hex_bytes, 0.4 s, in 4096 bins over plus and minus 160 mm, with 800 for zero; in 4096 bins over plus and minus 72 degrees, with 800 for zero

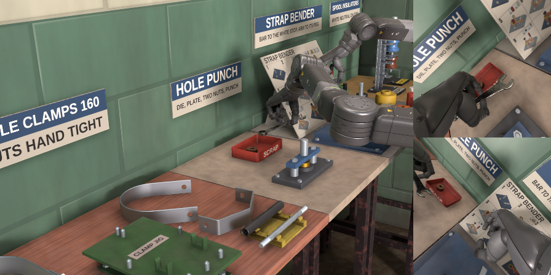R 396 412 1699, 0 100 0, -92 0 38, 13, tips 17 27 106, 17 67 108, 6 44 74, -9 40 66, -21 39 59. L 223 485 1488, 6 100 2, 64 -2 -77, 4, tips 18 -33 106, 19 -59 108, 6 -44 67, -10 -42 60, -21 -40 54. Base. Camera 606, -1 33 95, 100 4 0

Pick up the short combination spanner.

800800800800800800DEF80080080080080080080080080080080080080080080059A87B7D77B88109CEFFE800800800800800800800800800800800800800800800800800800
